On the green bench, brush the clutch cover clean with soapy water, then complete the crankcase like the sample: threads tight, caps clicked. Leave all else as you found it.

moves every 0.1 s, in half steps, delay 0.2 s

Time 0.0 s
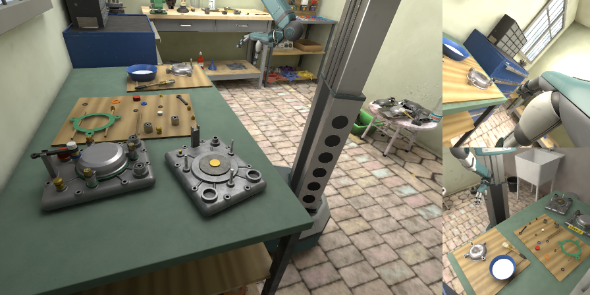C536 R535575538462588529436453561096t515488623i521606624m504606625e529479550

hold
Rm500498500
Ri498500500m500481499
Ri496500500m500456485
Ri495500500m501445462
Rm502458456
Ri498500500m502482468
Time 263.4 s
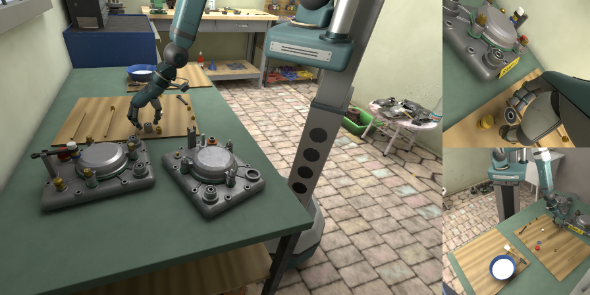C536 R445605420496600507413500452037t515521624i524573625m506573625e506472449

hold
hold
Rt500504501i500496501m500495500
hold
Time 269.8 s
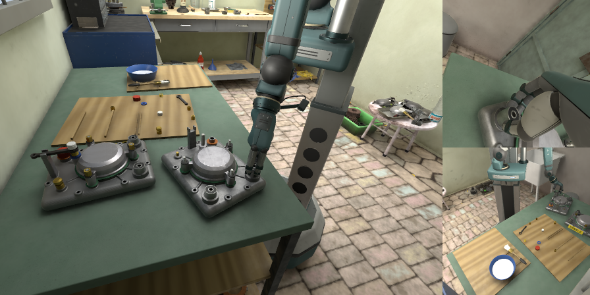C536 R527598363492600502468500405019t515529624i524563625m506563625e548461414

R501518503t504536483i496480492m500482491
R502522501t505537483
R501520503i497480492m499483492
R501518503
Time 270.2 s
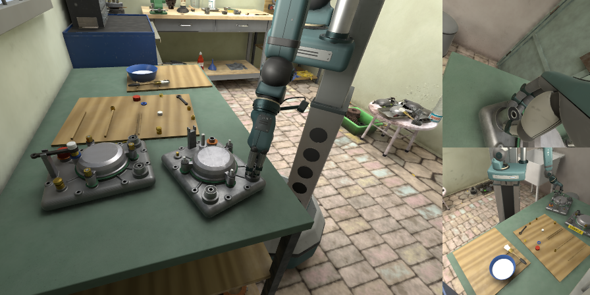C536 R527599363492600502468499405018t514529624i523563625m507562624e547462414

hold
hold
R501514503
Rt505530488i498486495m500487495
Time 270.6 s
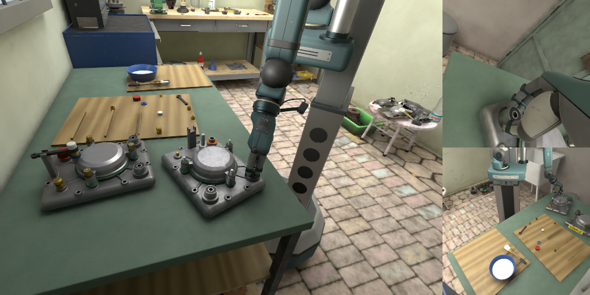C536 R527599363492600502468499405018t513529624i523562625m505562624e547463413

Rt502511498i499495499m500495499
Rt500499500i500501500m500501500
Rt500497500i500503500m500503500
Rt500495500i500505500m500505500
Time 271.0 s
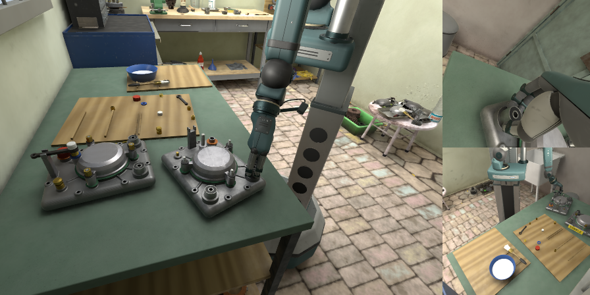C536 R527600363492600502468499405020t513528624i524563625m505563625e547463413

Rt501493499i500510500m500509500
Rt502495500i500512501m501508500
Rt502498500i500507501m501504501
Ri500500501m501502501
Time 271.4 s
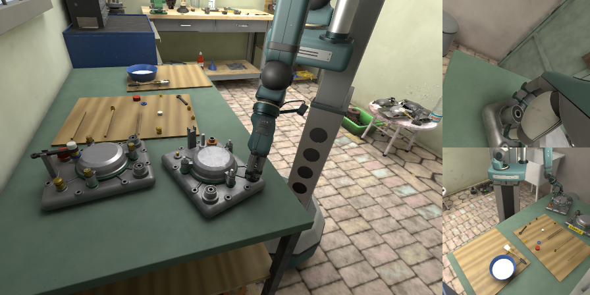C536 R527601363492600502468500405032t513522624i523570625m505569624e547464413

R500494500
R500486500
R500476500
R500470500
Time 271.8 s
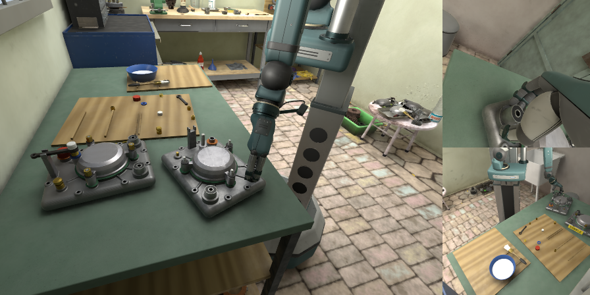C536 R527600363492600503468500405036t515521624i523572626m507572625e547464413

R500472500
R500478500
R500488500
hold
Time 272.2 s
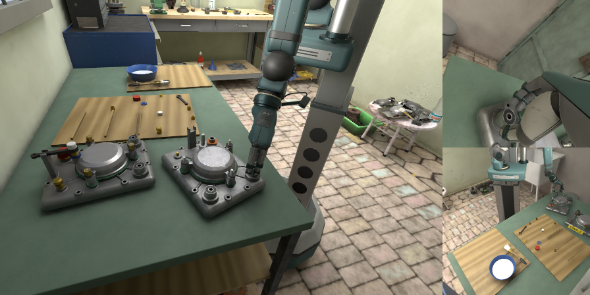C536 R527595363492600503468500405036t515521624i523572626m507572625e548459415

hold
hold
R499500502498508495500t500505500i500494500m500495500
R499500504497514490500
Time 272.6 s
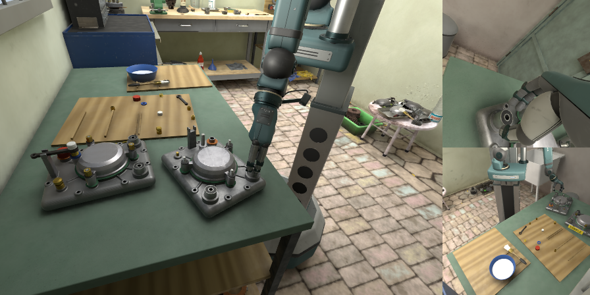C536 R527594363492600503468500405036t515521624i523572626m507572625e549458416

R499500504495516490500i500493499m500495500
R497502503495516490500t500504500i500493499m500495500
Rt500504500i500494500m500495500
R499500502499504497500t500504500m500495500
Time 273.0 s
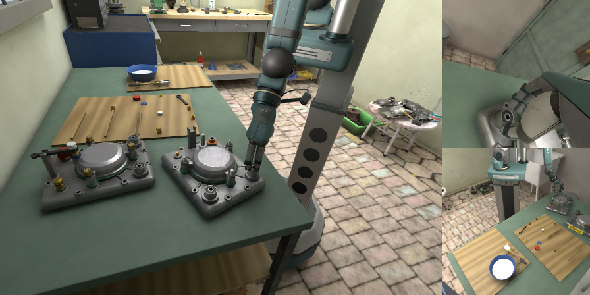C536 R527594363498600500460500409025t515526624i523565625m507567625e548458416

Rt500504500i500496500m500495500
Rt500504500i500494500m500495500
Rt500504500m500495500
Rt500504500i500495500m500495500
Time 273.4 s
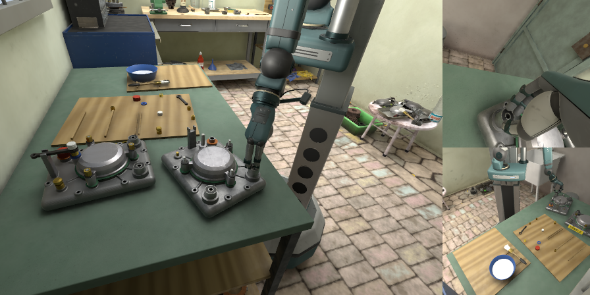C536 R527594364500600500456500410015t515530624i524559625m507561625e548458417

Rt500504500i500494500m500495500
R500500500t500504500m500495500
Rt500505500m500495500
Rt500505500
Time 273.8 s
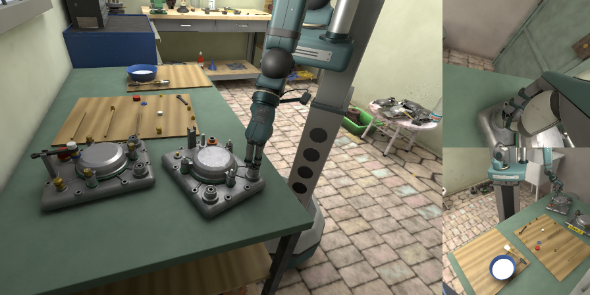C536 R527594364500600500457500410004t515535624i524553626m507555626e548458417

Rt500505500
Rt500505500
R500502500t501510496i499495497m499495497
R500506500t501514494i498493497m499493496
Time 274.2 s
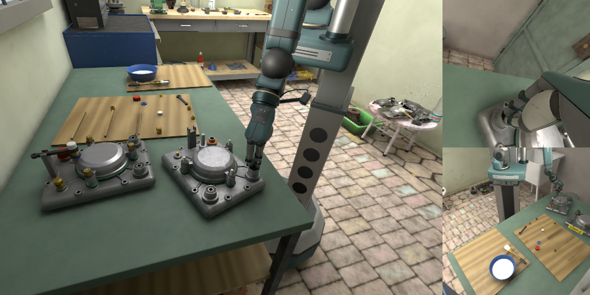C536 R527594363500600500457500410000t515540625i524551626m507551626e548458416

R498510499t501508497i499496498m499496498
R500514500t501506498m500497499
R500520500t502520492i497491496m499491495
R500526500t505532482i495485492m498485490
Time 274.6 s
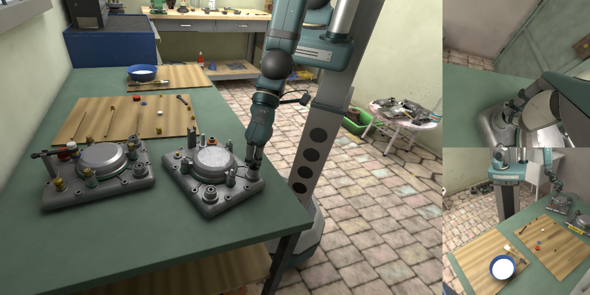C536 R527595363500600499457499410000t515542624i524549625m506549625e548459416

R500530500t506535479i495483491m498483489
R499532502t506534480
R499536504i495485492m498486491
R498540506504500499500
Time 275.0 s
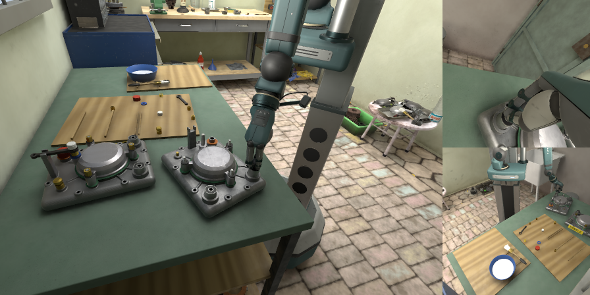C536 R527596363500600499457499410000t515545623i523547624m506547623e547460415

R497538503
R497536501
R497536501
R499536504
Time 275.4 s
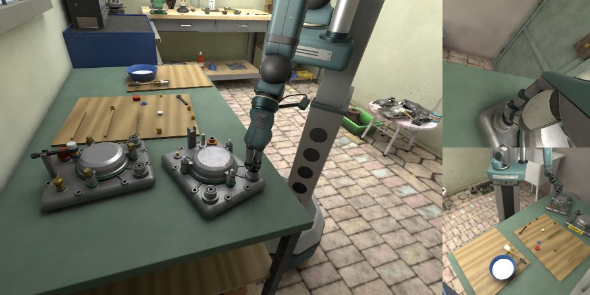C536 R526597363500600499457499410000t515545623i523547624m506547623e547461414

R500536506
R501536509
hold
hold
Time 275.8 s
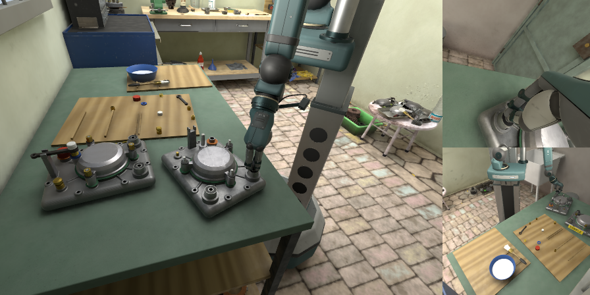C536 R526597363500600499457499410000t515545623i523547624m506547623e547461415

R500536506
hold
hold
R500524506
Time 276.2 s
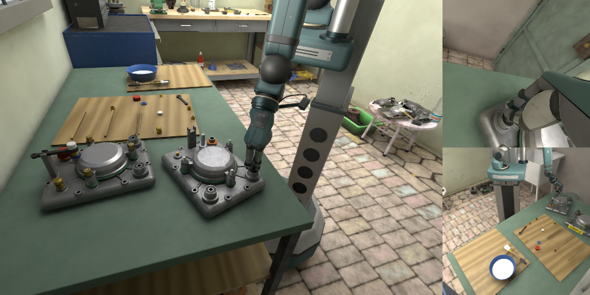C536 R526597363500600499456499410000t515545623i523547624m506547623e547461415

R500508506
R497486508
R493466508
R489454507500502500500
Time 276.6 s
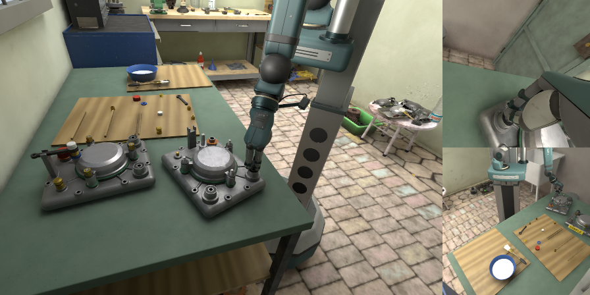C536 R526597363500600500457500410000t515546623i523548624m506547623e547461415

R487460506500504500500
R490476503
hold
R499500502
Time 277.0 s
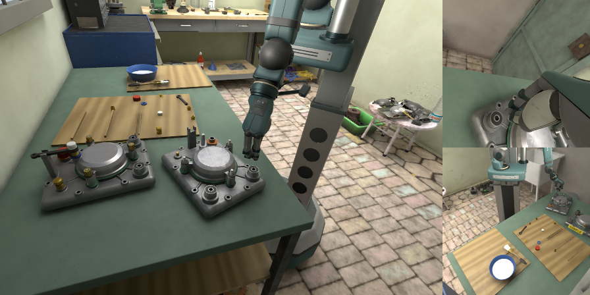C536 R524589364500600500455500411000t515546623i523548624m506547623e548454419

Rt505529483i495485492m498487492
Rt503522488i497489495m498491495
Rt502515492i498494497m498495497
R500492500t501511493i498496498m497497498
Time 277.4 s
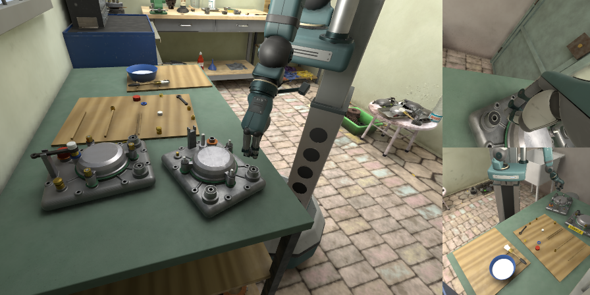C536 R524588364500600500455500411000t515546623i524548624m506547623e548454420

R500476500t500498498i500505501m497507501
R484462509500504500500t500482501i502515502m500517502
R454454526500512500500t500478502i501519502m500522503
R426462539500520500500i501516501m501516502
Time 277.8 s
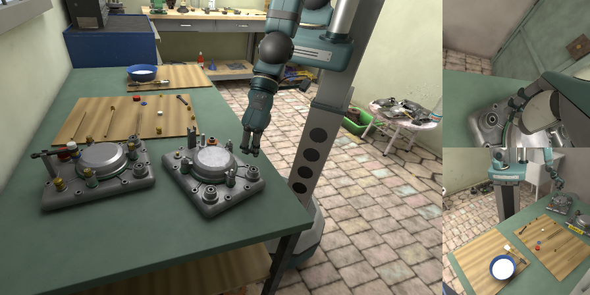C536 R524585364500600500455500411000t516545621i525551625m504550624e549452421

R408480548500524500500i499508500
R400496553500524500500t500498501m501501500
R396502554500524500500i498500499
R396500558500524500500
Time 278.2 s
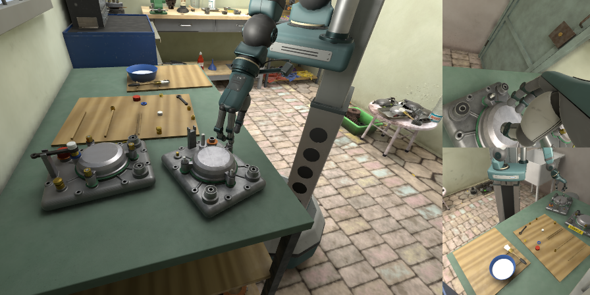C536 R509579372501600500443500418030t515524623i526569627m505570626e545447429

R399500561500524500500
R402500567499524502500m501499499
R405500574499524502500t500501501i499499500
R413500581500524500500
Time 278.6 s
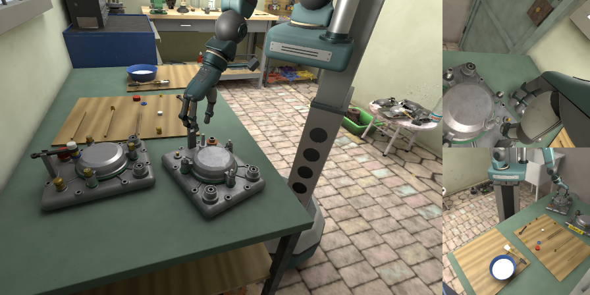C536 R489579384500600500429500429029t515525624i524569626m506569626e536448435

R418500585500524500500i500499500
R419500588500524500500
R421500589500524500500
R424508587500524500500
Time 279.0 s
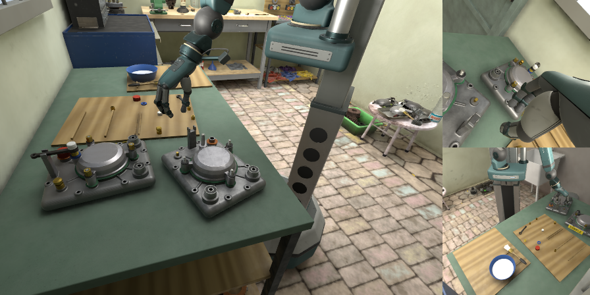C536 R471579400500600500418500443027t516525625i524568626m507568625e528449443

R426522582499522502500
R442548566501516503500
R464574542502510501500
R484582522
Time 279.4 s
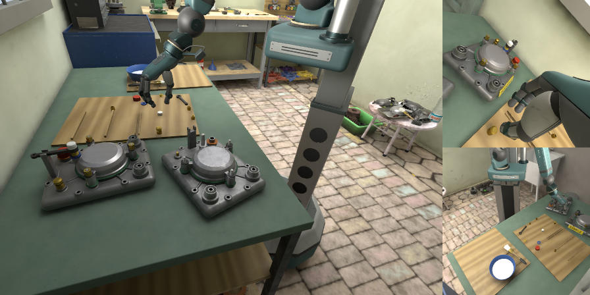C536 R456582416500600499410500457027t516526625i524568626m507568625e520452450

R495564509
R499538504
hold
R500504500
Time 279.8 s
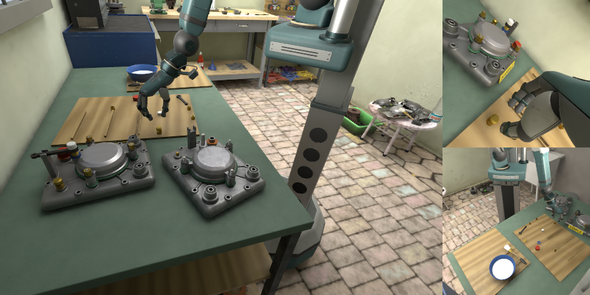C536 R453597420500600500409501460027t516526625i524568626m507568625e511463450

hold
hold
R501510496
R505522491500498500500
